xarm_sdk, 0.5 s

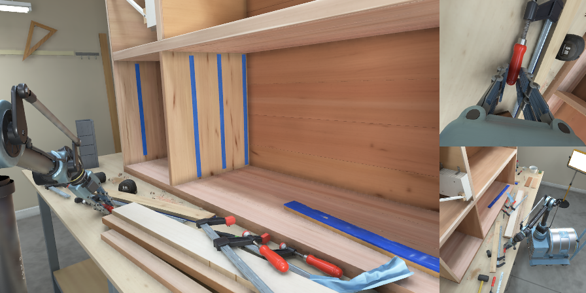R 776 370 -7, 56 -1 -83, 83 -2 56, 25. Camera 31 -602 436, 84 51 -20, 51 -86 -4
arm.set_servo_cartesian([775.9, 370.0, -6.9, 145.8, -0.1, 88.4])
arm.set_gripper_position(174)

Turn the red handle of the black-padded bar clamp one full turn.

arm.set_servo_cartesian([789.7, 370.5, -5.5, 187.6, 0.1, 87.9])
arm.set_gripper_position(110)
